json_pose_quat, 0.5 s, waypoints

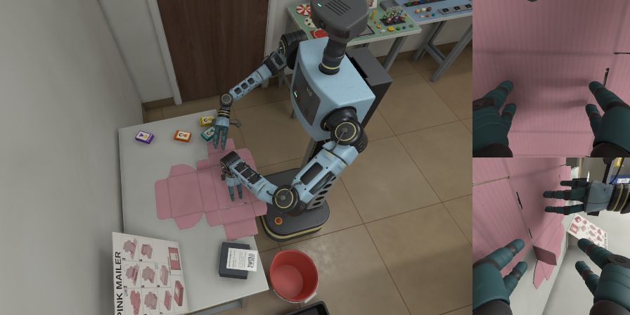R 431 -117 890, 38 83 -41, 10 41 91, 72, tips 18 -44 131, 19 44 131, -19 44 131, -19 -44 131. L 414 81 827, -3 0 -100, 2 100 0, 103, tips 19 60 131, 19 -60 131, -19 -61 131, -19 60 131. Base. Camera 542 646 2016, -13 -51 -85, -97 26 -1
{"right": {"position": [0.431, -0.117, 0.890], "rotation": [0.134, 0.148, 0.828, 0.524], "gripper": 0.072, "thumb": [0.018, -0.044, 0.131], "index": [0.019, 0.044, 0.131], "middle": [-0.019, 0.044, 0.131], "ring": [-0.019, -0.044, 0.131]}, "left": {"position": [0.414, 0.081, 0.827], "rotation": [0.017, -0.011, -1.000, -0.002], "gripper": 0.103, "thumb": [0.019, 0.060, 0.131], "index": [0.019, -0.060, 0.131], "middle": [-0.019, -0.061, 0.131], "ring": [-0.019, 0.060, 0.131]}, "base": [0.000, 0.000, 0.000]}

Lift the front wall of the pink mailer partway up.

{"right": {"position": [0.285, -0.147, 0.873], "rotation": [0.172, 0.287, 0.684, 0.648]}, "left": {"position": [0.450, 0.075, 0.815], "rotation": [0.000, -0.017, -1.000, 0.001], "gripper": 0.104, "middle": [-0.019, -0.061, 0.132]}}
